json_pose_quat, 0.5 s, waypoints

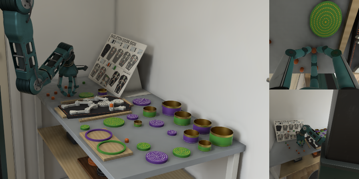R 175 347 22, 0 0 -100, 8 -100 0, 20, tips 0 -18 152, 16 9 153, -16 9 153. Base. Camera 658 -1321 593, -9 95 -30, 99 10 4
{"arm": {"position": [0.175, 0.347, 0.022], "rotation": [0.001, 0.999, 0.041, 0.001], "gripper": 0.020, "thumb": [0.000, -0.018, 0.152], "index": [0.016, 0.009, 0.153], "middle": [-0.016, 0.009, 0.153]}, "base": [0.000, 0.000, 0.000]}

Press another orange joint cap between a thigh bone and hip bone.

{"arm": {"position": [0.175, 0.347, 0.015], "rotation": [0.000, 0.999, 0.041, 0.001], "gripper": 0.000, "thumb": [0.000, -0.011, 0.152], "index": [0.008, 0.005, 0.151], "middle": [-0.008, 0.005, 0.151]}}
